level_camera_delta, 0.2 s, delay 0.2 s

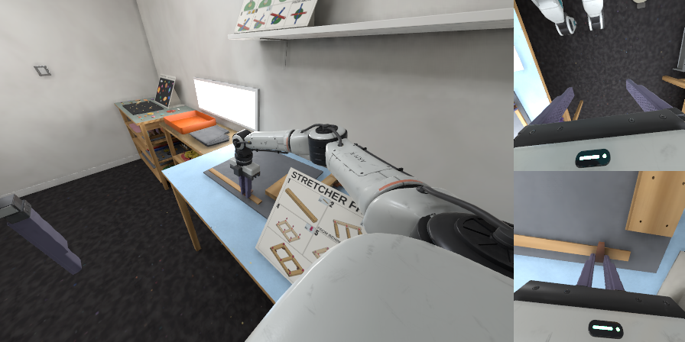R -49 519 568, 0 100 0, 73 0 -69, 21. L -331 265 84, 0 100 0, -71 0 -71, 128. Base. Head -45 35. Camera 1353, 0 57 82, 100 0 0

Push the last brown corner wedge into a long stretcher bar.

R522459508499488500479 L500500500 E500500
